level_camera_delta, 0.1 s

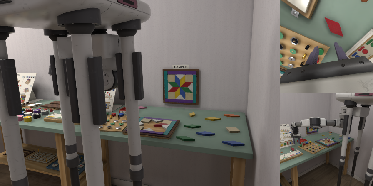R -308 403 1495, 1 100 -2, -42 2 91, 49. Base. Camera 479, -1 21 98, 100 4 0

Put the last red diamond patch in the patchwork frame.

R463511520501479501500 B500500500
